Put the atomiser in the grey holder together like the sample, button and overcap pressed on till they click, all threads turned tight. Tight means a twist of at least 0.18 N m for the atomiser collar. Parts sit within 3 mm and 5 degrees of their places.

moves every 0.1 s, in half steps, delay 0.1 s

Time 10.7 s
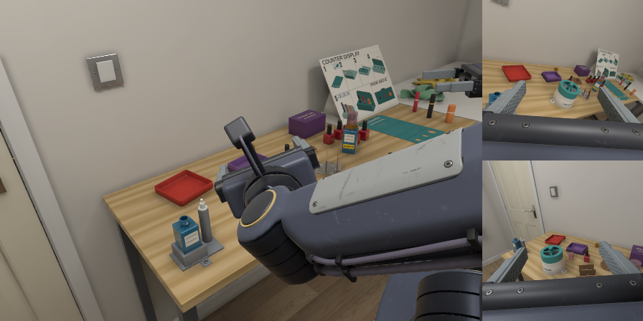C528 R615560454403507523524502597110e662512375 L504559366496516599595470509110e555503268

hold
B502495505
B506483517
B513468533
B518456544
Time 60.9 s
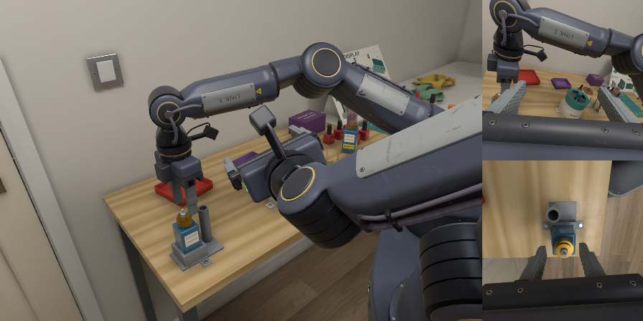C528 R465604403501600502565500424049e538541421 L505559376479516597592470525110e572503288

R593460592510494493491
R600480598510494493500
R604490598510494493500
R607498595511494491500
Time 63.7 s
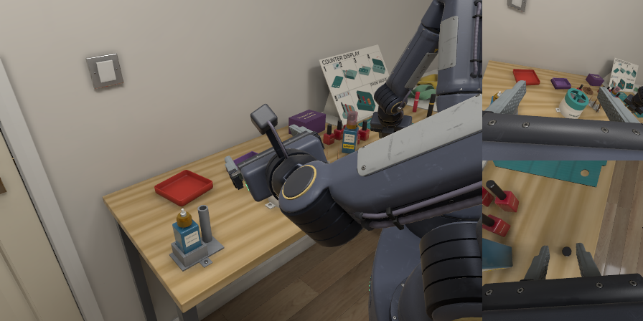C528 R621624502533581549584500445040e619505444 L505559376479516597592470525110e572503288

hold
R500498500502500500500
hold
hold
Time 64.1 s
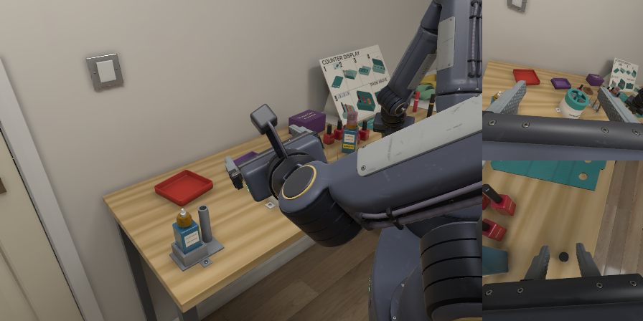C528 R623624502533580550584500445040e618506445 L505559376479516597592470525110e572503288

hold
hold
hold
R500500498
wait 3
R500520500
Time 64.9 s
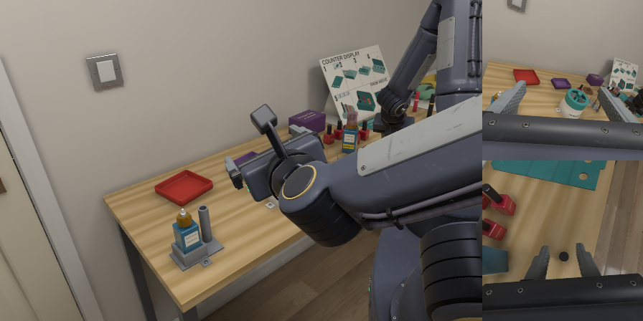C528 R623625502533580550584500445040e618506446 L505559376479516597592470525110e572503288

R502542500
R502554500
R500552500
R500538500
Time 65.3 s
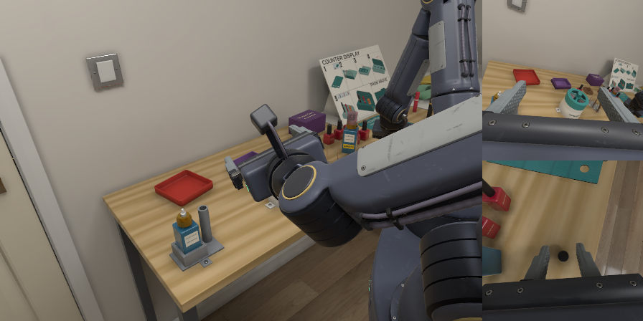C528 R623631503533580550584500445040e615509453 L505559376479516597592470525110e572503288

R500524500
R500508498
hold
hold
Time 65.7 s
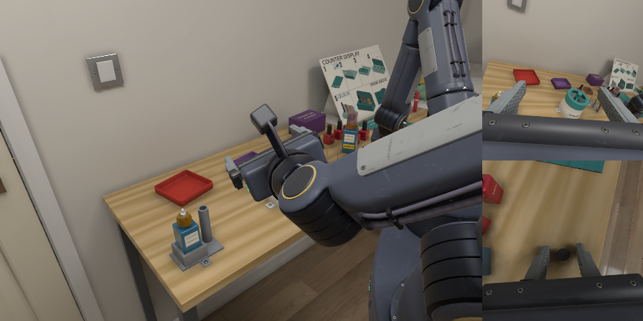C528 R623637503533580550584500445040e612514459 L505559376479516597592470525110e572503288

R500500498500500500468
hold
hold
hold
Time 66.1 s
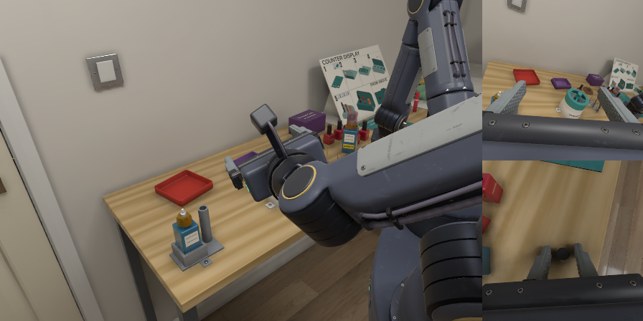C528 R623637503533580550584500445021e612514459 L505559376479516597592470525110e572503288

hold
hold
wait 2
R500474500
R494448496500498500500
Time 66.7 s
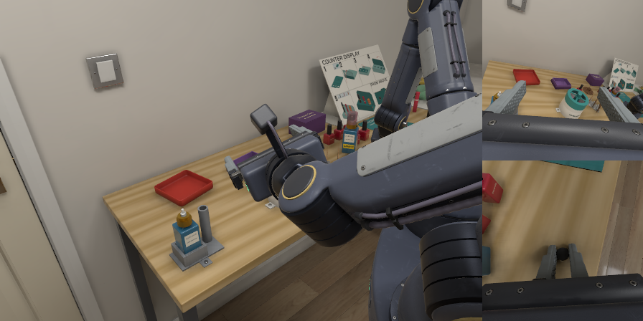C528 R623636503533580550584500445018e613513458 L505559376479516596592470525110e572503288

R469422480502488500500
R444412465502476500500
R419416449500466500500
R405428442500460500500
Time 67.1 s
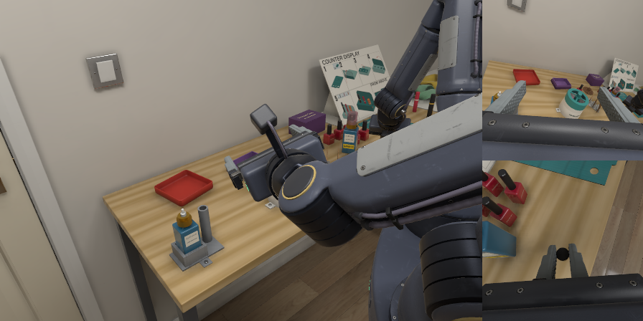C528 R612619496525580555591500458018e622503438 L505559376479516597592470525110e571503288

R400444438500458498500
R394452435500456500500
R390460433498454500500
R390464433498454500500
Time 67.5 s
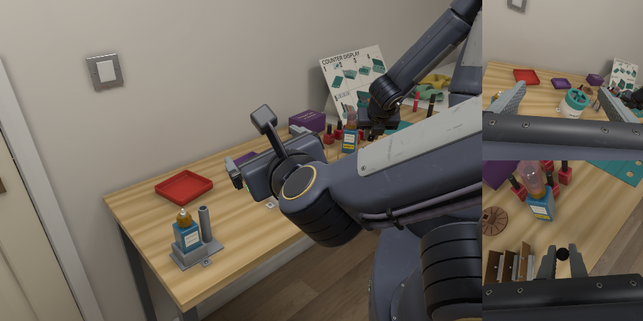C528 R594610485510580559599500483018e630501429 L505559376479516597592470525110e572503288

R388468431500454500500
R386470429500454500500
R388476429500454500500
R384476427498452500500
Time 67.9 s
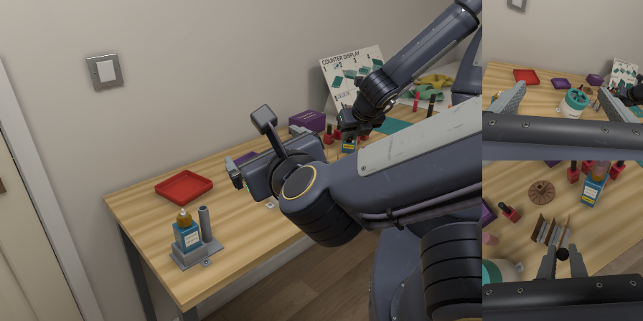C528 R571603471491580560599499516018e632502429 L505559376479516597592470525110e572503288

R384480427498452502500
R384482427498452502500
R384484425500452502500
R386484425500454502500
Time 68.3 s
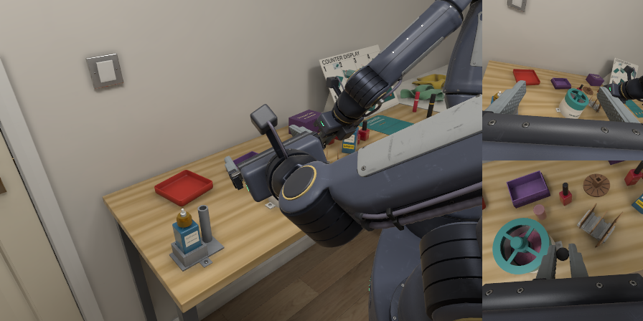C528 R548599456472580553588499548018e625502434 L505559376479516596592470525110e572503288

R388486425500454500500
R390488425500454500500
R390490423500454502500
R387492421498452502500
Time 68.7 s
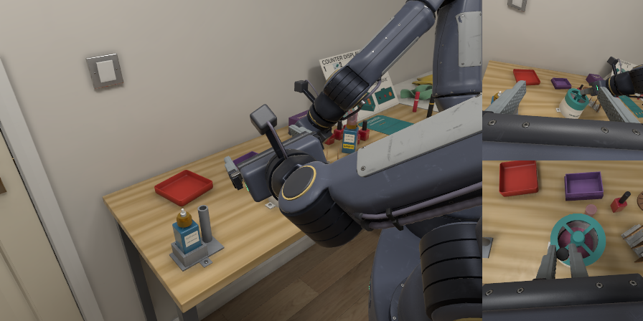C528 R522597439455580539565499576018e606503440 L505559376479516596592470525110e572503288

R391494421498452502500
R391496419500452500500
R393498421500454502500e413528517
R391500419500454502500e411536517
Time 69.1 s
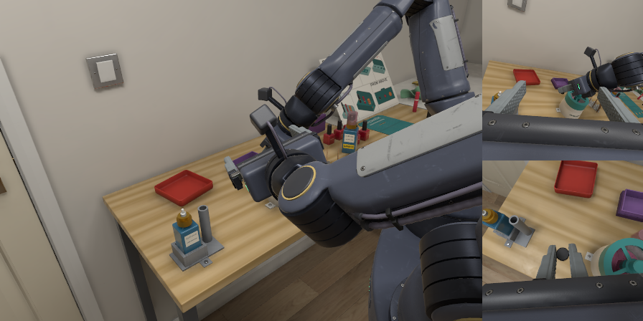C528 R499596422445580522536499593018e589507442 L505559376479516596592470525110e572503288

R395504422498454502500e411542513
R395508420500454502500
R404510428500456502500
R416514435500462500500
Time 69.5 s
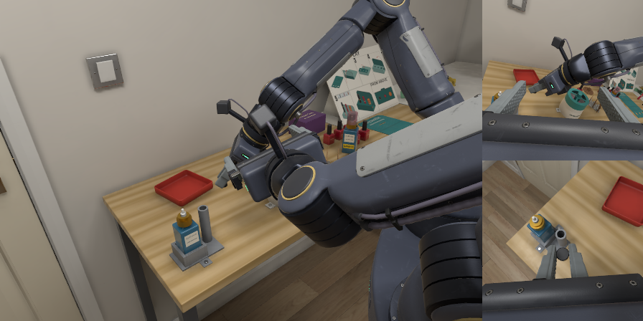C528 R480597408441580506509499600018e575514444 L505559376479516596592470525110e572503288

R441512454498472500500
R462508470498482502500
R485502489500492502500
hold
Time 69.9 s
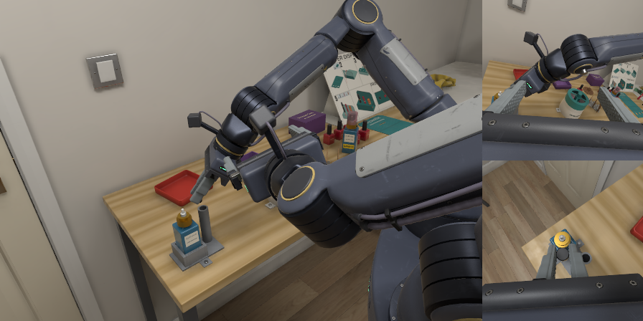C528 R468600399440580494491500600018e563522445 L505559376479516597592470525110e572503288

hold
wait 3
R504498502
hold
hold
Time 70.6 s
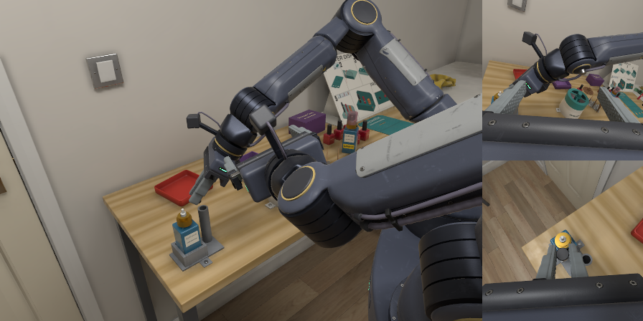C528 R468600400441580495491500600018e562523445 L505559376479516597592470525110e572503288

hold
R490502499
R476504499
R466504498
R466504496
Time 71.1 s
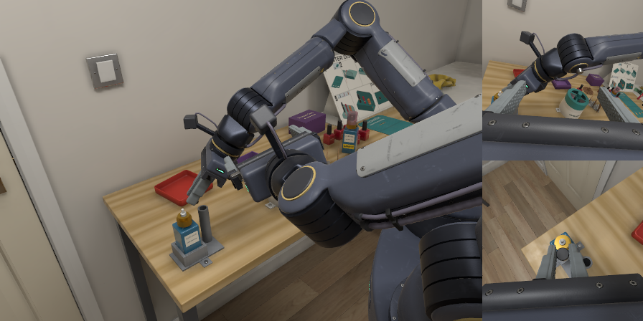C528 R466600400441580495491500600018e561524444 L505559376479516597592470525110e572503288

R474506496
R484506499
R494508500
R498508500
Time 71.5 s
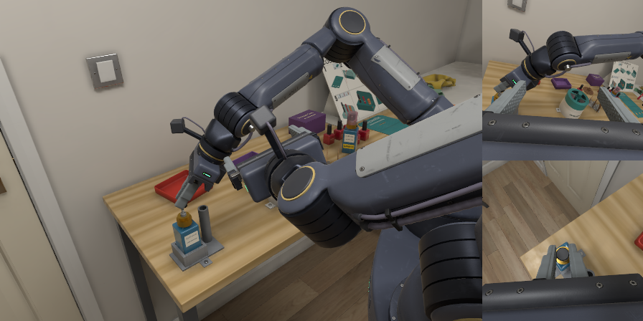C528 R460602399441580495491500600018e556527443 L505559376479516597592470525110e572503288

R502510500
R502508500
hold
hold
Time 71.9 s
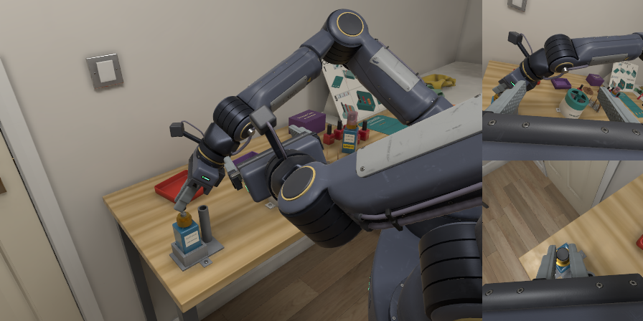C528 R460603399440580495491500600018e555528443 L505559376479516597592470525110e572503288

R502500500500498500500
R502496498500496500500
R502496498500490500500
R502498498500486500500
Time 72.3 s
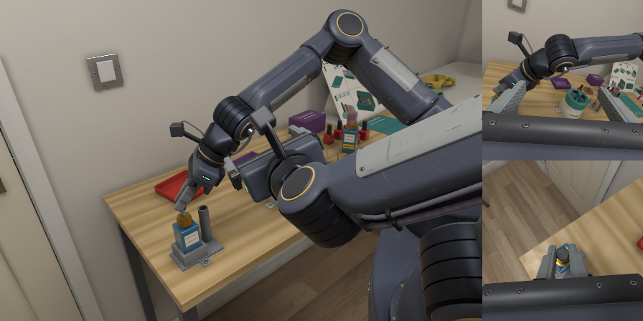C528 R459603399440580493489500599018e555528443 L505559376479516597592470525110e572503288

R504502500500484500500
R502502498500482500500
R502504500500480500500
R502502500500482500500
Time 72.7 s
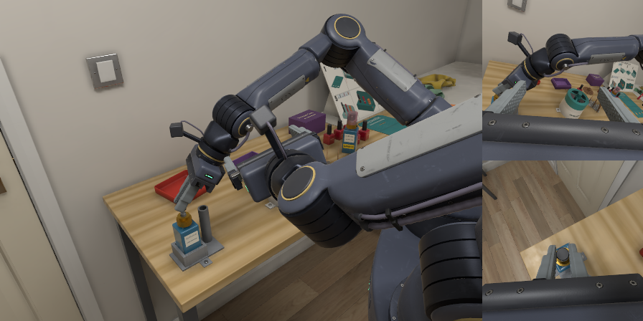C528 R460604398442580486477500597018e556531447 L505559376479516597592470525110e572503288

R502502500500490500500
R502502500
hold
R502498500
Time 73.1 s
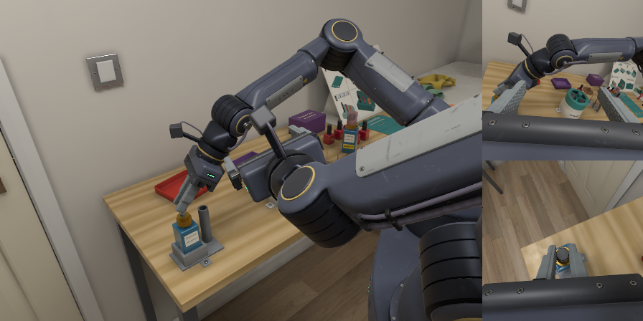C528 R460604398443580483471500596018e556533450 L505559376479516597592470525110e572503288

hold
R502504500
R502510500
R502516500
R502518500
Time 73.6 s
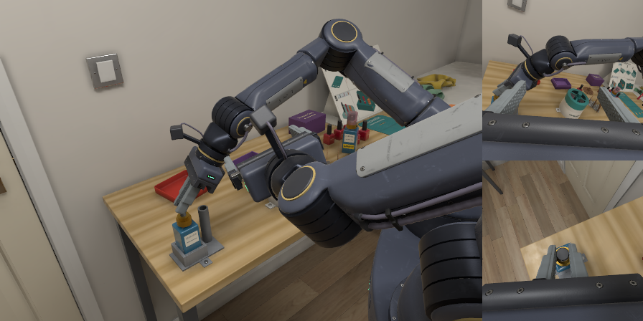C528 R460605398443580482471500596018e555533450 L505559376479516597592470525110e572503288

R502524502
R502528502
hold
R502526502500500496500
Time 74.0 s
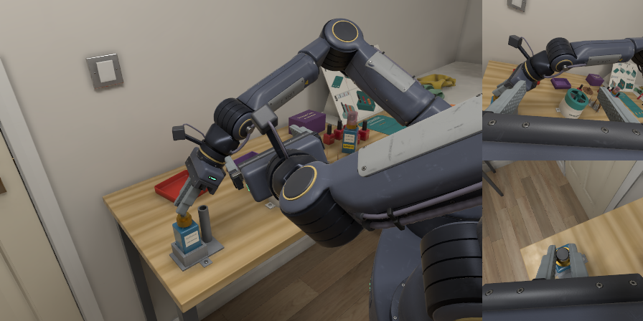C528 R460606398441579482470500596018e555533450 L505559376479516597592470525110e571503288

hold
hold
R502512500
R504502500502500496514
R504498500
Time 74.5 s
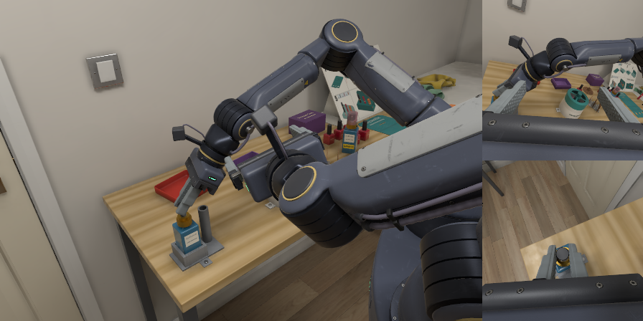C528 R460606398442579482470500596018e555534450 L505559376479516597592470525110e571503288

R502498500500500498500
hold
R504496500
R504482500
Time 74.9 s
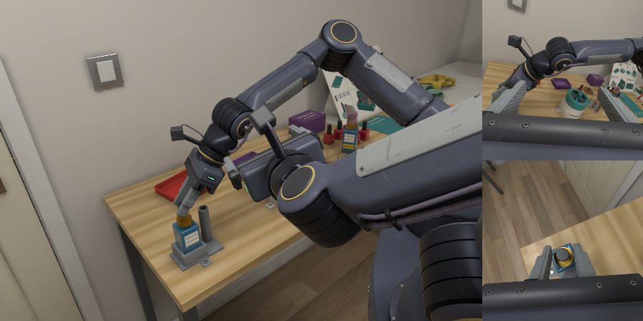C528 R460606398443580482470500595032e555534450 L505559376479516597592470525110e572503288

R502466500
R502464500
R502470500
hold
